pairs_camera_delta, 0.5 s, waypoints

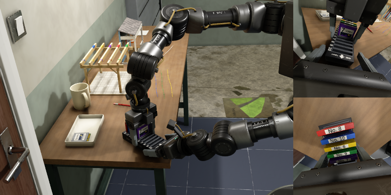R -11 143 1288, 8 87 49, 73 -38 57, 75. L 39 165 1245, -62 10 78, 69 -40 60, 102. Camera 770, -8 -87 -48

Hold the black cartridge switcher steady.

R: position x=+6 y=+4 z=-5 rotation rx=-0.5 ry=-2.4 rz=-1.8 grip=-10 | L: position x=-5 y=-1 z=+4 rotation rx=+0.0 ry=-0.3 rz=-0.2 grip=-67
